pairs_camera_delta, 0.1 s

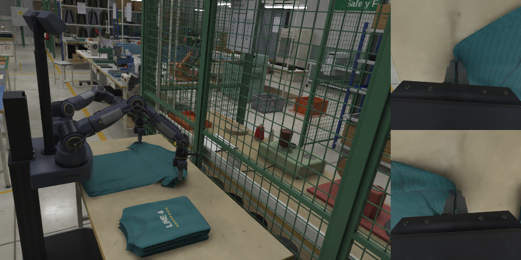R -86 268 1674, -8 93 35, 24 36 -90, 4. L -412 89 2200, -8 93 35, 49 35 -80, 3. Base. Camera 904, 8 -93 -35

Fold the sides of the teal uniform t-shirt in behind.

R: position x=-10 y=-35 z=+7 rotation rx=+0.2 ry=+0.3 rz=+0.1 grip=-1 | L: position x=-1 y=+2 z=+1 rotation rx=+0.0 ry=-0.1 rz=+0.1 grip=-1 | base forward=+0 left=+0 turn_left=+0.0
